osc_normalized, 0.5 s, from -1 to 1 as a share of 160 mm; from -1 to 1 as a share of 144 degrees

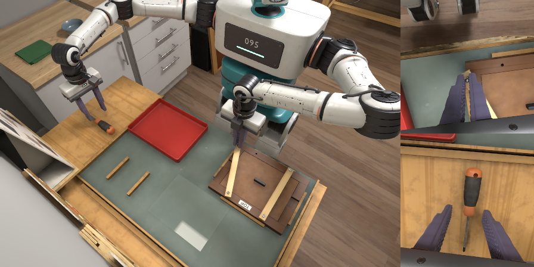R 531 -415 73, 1 0 -100, 100 -7 1, 54. L 328 91 56, -1 0 -100, -1 100 0, 8. Base. Camera 800 295 798, -46 -37 -81, -59 80 -2

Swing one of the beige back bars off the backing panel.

[-0.170, 0.314, 0.163, 0.002, -0.001, -0.119, 1.00, 0.315, -0.422, -0.001, 0.000, 0.000, 0.000, 0.92, 0.000, 0.000, 0.000]
